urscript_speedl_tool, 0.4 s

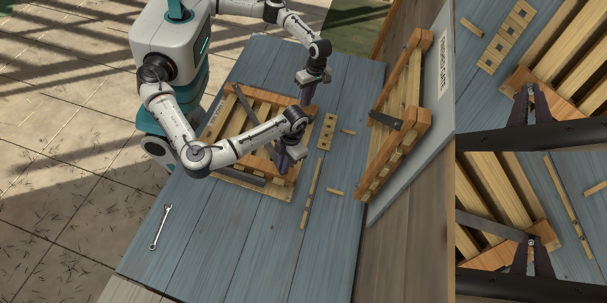R 196 939 607, 1 100 0, 52 -1 -85, 12. L 319 938 923, -1 100 0, -90 -1 -43, 12. Base. Camera 1023, 0 81 58, 100 0 0

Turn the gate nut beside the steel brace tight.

speedl(in_tool([0.000, 0.001, 0.000, 0.01, -0.01, 2.00]), a=5) # right
rq_move(255) # right
speedl(in_tool([0.001, 0.000, 0.001, 0.01, 0.00, 2.01]), a=5) # left
rq_move(255) # left
set_base([0.000, 0.000, 0.000])
